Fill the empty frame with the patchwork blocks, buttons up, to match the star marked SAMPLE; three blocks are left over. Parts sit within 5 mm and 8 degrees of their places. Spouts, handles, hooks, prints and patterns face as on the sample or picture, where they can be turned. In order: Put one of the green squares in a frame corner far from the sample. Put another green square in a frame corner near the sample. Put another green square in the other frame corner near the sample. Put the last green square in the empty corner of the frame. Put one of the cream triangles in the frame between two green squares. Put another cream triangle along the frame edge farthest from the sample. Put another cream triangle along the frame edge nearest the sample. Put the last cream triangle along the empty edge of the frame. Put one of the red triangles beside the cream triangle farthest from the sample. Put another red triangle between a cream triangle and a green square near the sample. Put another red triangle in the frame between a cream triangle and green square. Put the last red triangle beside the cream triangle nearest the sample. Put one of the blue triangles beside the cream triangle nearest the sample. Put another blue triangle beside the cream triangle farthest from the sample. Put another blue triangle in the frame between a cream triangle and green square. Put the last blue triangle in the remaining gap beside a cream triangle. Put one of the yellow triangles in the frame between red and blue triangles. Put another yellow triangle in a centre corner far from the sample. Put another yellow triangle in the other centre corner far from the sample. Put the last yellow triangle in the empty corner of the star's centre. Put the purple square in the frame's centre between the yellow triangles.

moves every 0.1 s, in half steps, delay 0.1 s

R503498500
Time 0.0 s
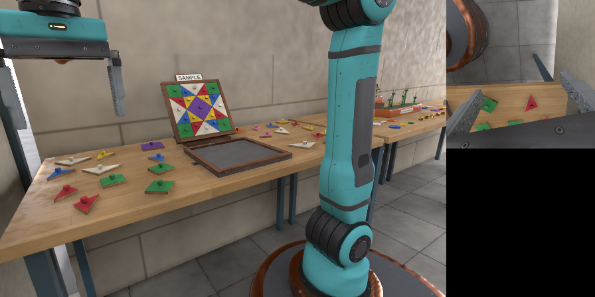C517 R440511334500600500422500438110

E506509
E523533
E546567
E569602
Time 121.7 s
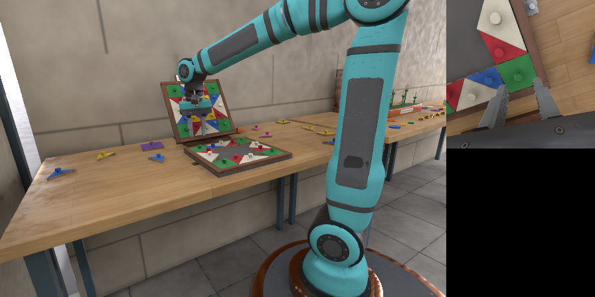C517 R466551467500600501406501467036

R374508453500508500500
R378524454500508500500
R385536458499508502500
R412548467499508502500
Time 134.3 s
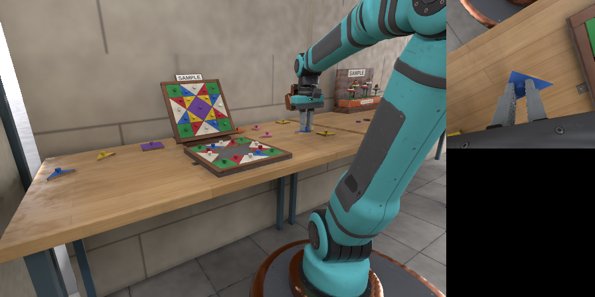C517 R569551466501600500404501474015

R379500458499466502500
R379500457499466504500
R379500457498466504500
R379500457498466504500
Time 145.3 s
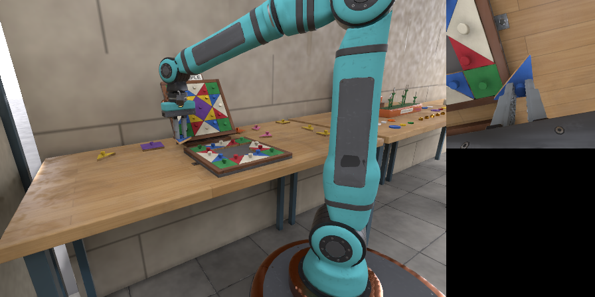C517 R457551460499600499413499452015

R641496542503494499500
R641496543503494499500
R642498543501494498500
R640498543501494498500
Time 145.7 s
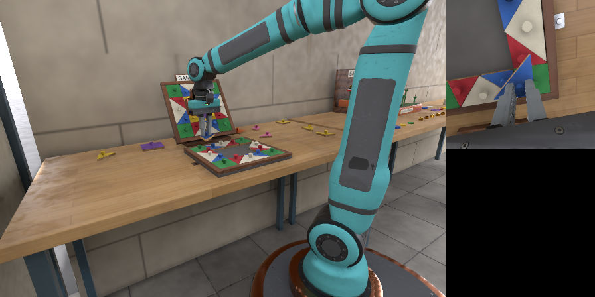C517 R479551467499600500414499449015

R640500542501494498500
R638508543501494498500
R634518542501494498500
R613530534
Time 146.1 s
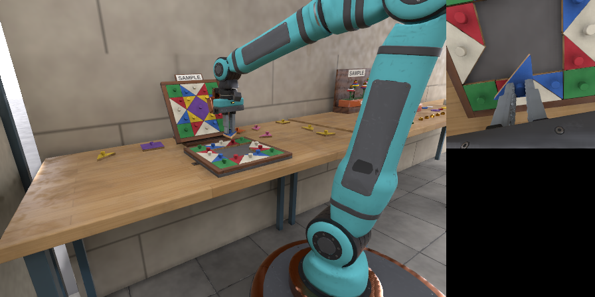C517 R502552474499600500416499446015

R585536527501496498500
R549530516
hold
hold
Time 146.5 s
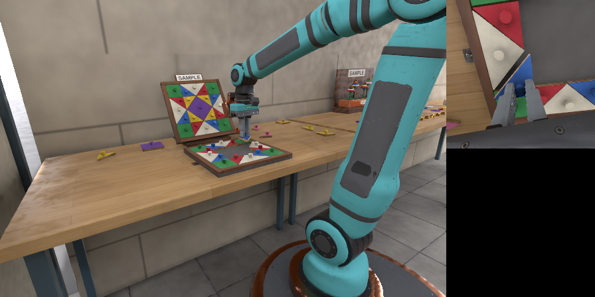C517 R515557478500600500417500444015

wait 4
R499498497
hold
hold
hold
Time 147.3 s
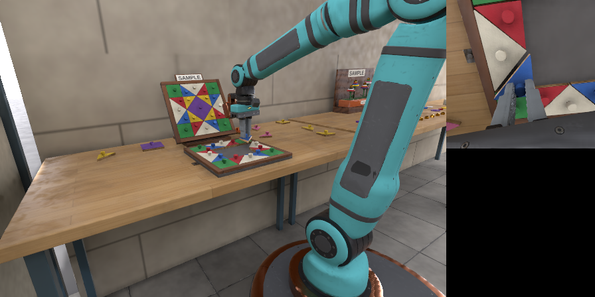C517 R515557478500600500417500444015

R501508498
R500520500500498500500
R500528500
R500528500
R503524499
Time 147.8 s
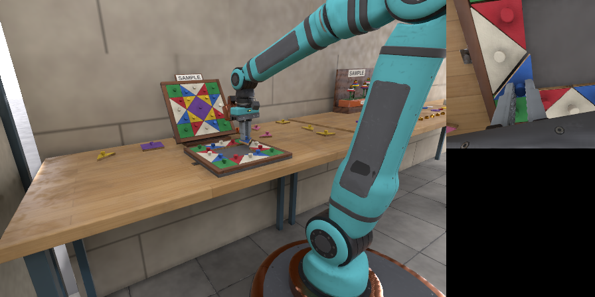C517 R515560479500600500417500443015

R505518503
R505512503
R503508502
hold
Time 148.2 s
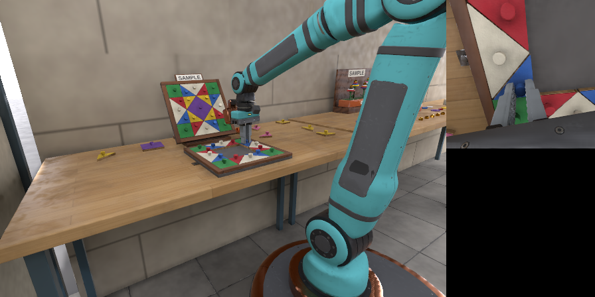C517 R516564479500600500418500443015

hold
hold
R501498498500500500510
hold
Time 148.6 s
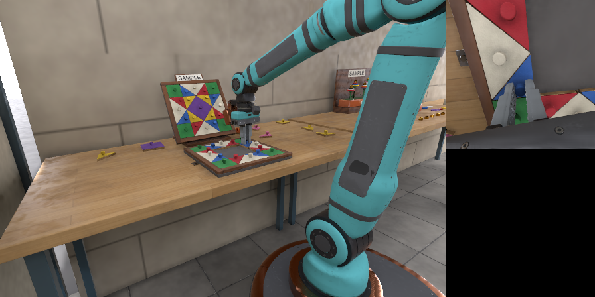C517 R516564479500600500418500443015

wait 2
R501494498
R501474498500502500500
R505448503500504500500
R528428519500508500500
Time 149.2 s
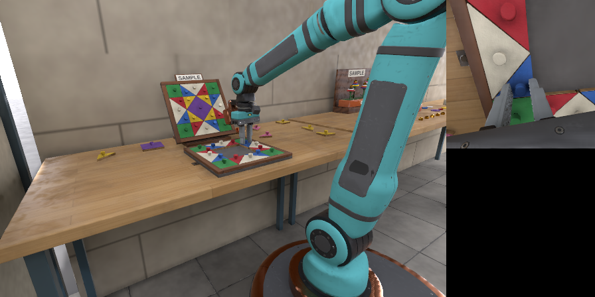C517 R516563479500600500417500444025

R555426540500512500511
R585444561500516500500
R600464573500518500500
R609482582500518500500
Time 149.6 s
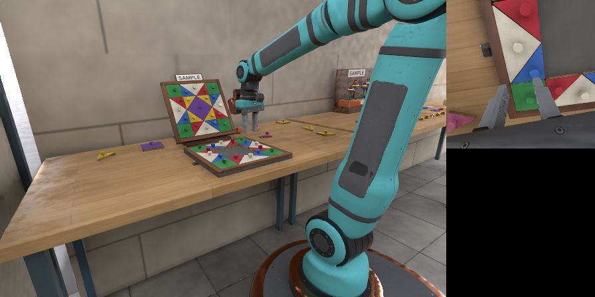C517 R522553484500600500414500448036

R614494586501518498500
R617498586501518498500
R618500586501520498500
R617500584501520498500
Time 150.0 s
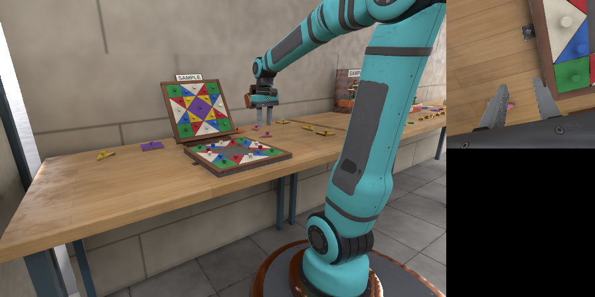C517 R540551498499600500410499457036

R617500587501518498500
R616498586501518498500
R617498587501518498500
R616500585501518498500
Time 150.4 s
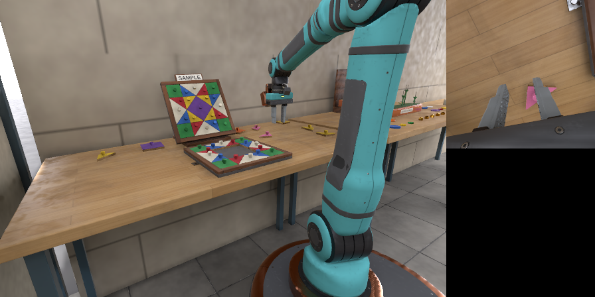C517 R558551512499600499406499467036

R617500586503518499500
R617500586502518499500
R616500585501518498500
R616502585500518498500
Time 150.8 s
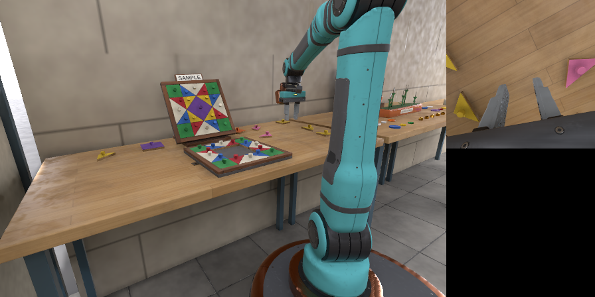C517 R577551526499600500403499477036

R615508586500518498500
R613522584500520498500
R605536577500518498500
R583550559500516498500
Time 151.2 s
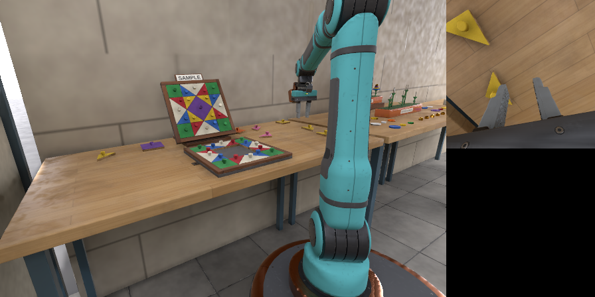C517 R595552540499600500401499487036

R558554542502514498500
R530542521
R513522509
hold
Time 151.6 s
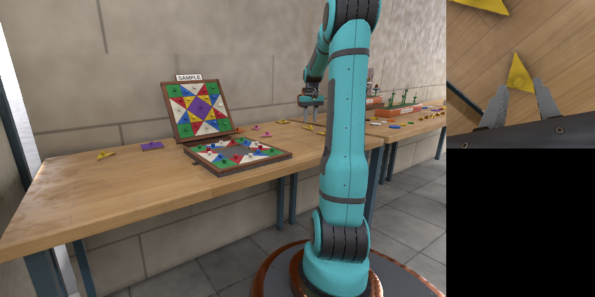C517 R607560548500600500400500495036

hold
hold
R500514498
R500528498
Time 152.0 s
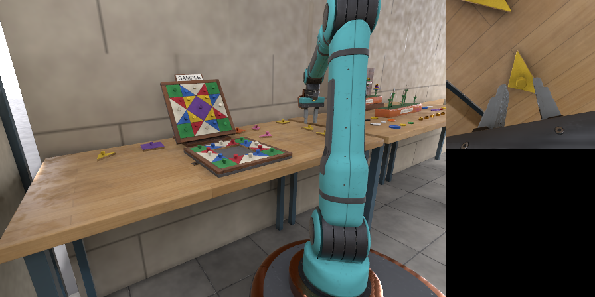C517 R607561549500600500400500496036

R500534498
R500526498
R498512498500500500500
hold
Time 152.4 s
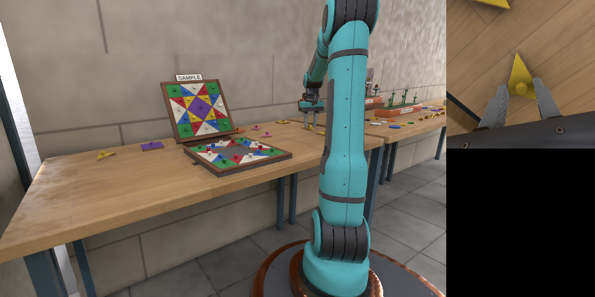C517 R607566549500600500400500496036

hold
R500498498500500500476
hold
hold
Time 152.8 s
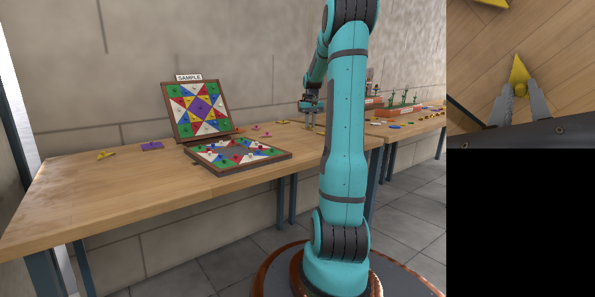C517 R607567549500600500400500496015

hold
R500484498
R500458498500496500500
R488432490500490500500
R467412475500482500500
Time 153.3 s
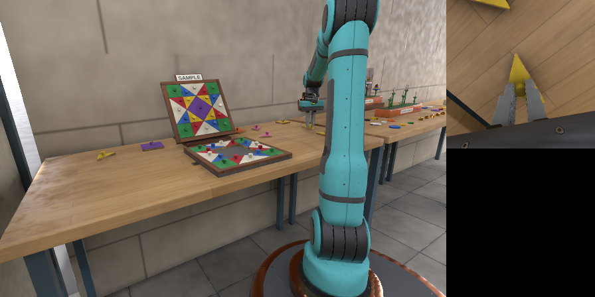C517 R607564549500600500400500495015

R441418452500478500500
R415438435500474500500
R399462422500472500500
R389482416500472500500
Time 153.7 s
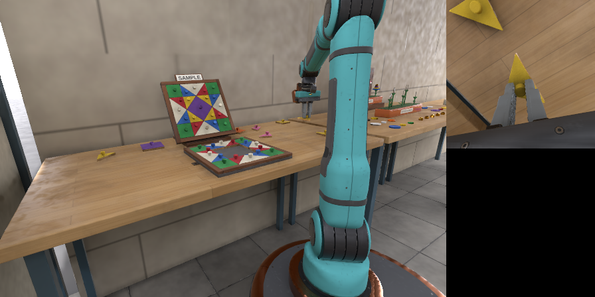C517 R598552542500600500401500483015

R388492415500472500500
R387496413500472502500
R387498412499472502500
R388498411499472502500
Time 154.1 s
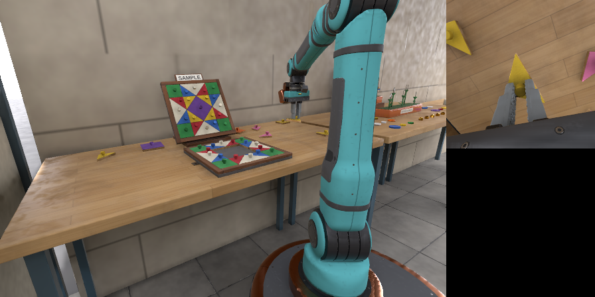C517 R580551528501600500406500467015

R388498412500472500500
R387498412500472500500
R386498412499472502500
R387498413499472502500
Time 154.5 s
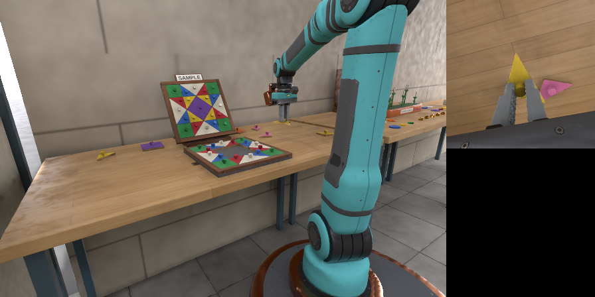C517 R561551514501600500412501453015

R386498413501472503500
R386498414501472503500
R387498414501472503500
R386498415499472502500
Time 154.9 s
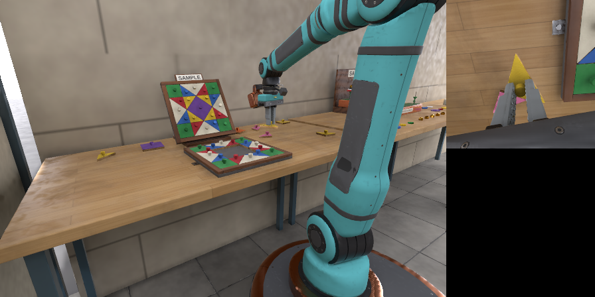C517 R543551501501600500420501439015

R386500415499472502500
R387500414499472502500
R387506413499472501500
R389514416499472501500
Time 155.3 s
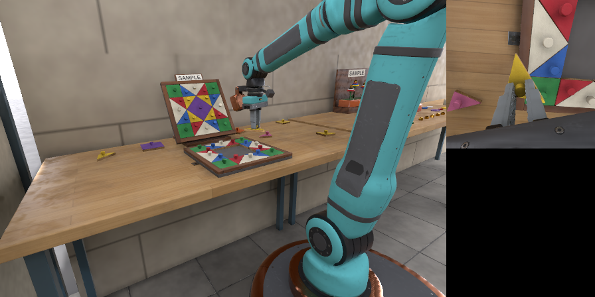C517 R525551487501600500431501428015

R400526423499474501500
R421536438500478503500
R448534459500484503500
R472522478
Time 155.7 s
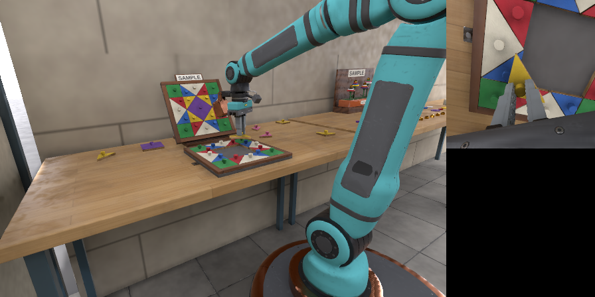C517 R510555476501600500442501419015

hold
hold
hold
hold
R500510500
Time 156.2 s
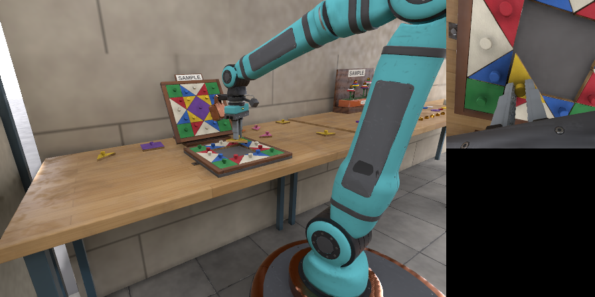C517 R507557474500600500444500417015

R498520501
R498528501
R500526500
R501522502
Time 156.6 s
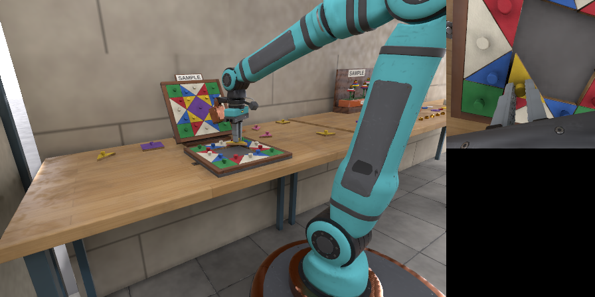C517 R507561474500600500444500417015

R505518504
R505514504
R504508502
hold
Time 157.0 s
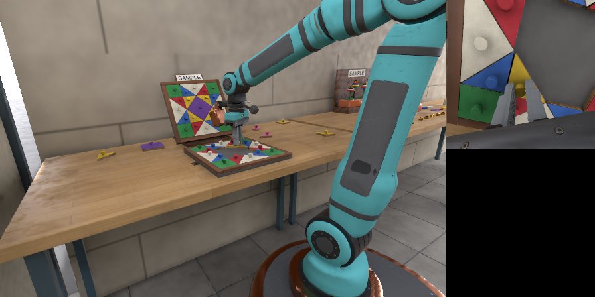C517 R507564475500600500444500417015

R500500500
hold
hold
R502498499500500500510
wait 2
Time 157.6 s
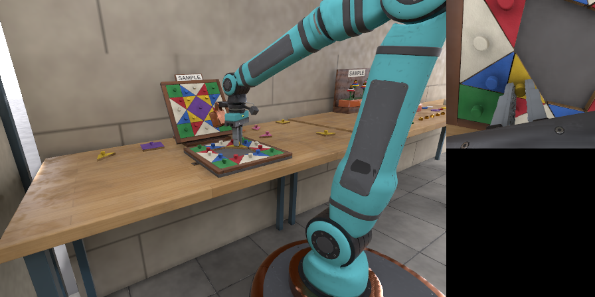C517 R507564475500600500444500417016

hold
R502484499500502500500
R502458499500504500500
R510434515500512500500
